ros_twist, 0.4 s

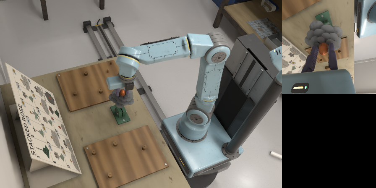R 424 -99 156, -1 1 -100, -99 12 1, 29. Camera 799 595 1166, -34 -52 -79, -90 41 11

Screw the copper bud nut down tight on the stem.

twist: {linear: {x: 0.003, y: -0.006, z: 0.001}, angular: {x: -0.01, y: 0.01, z: 0.64}}
gripper: {position: 0.029}
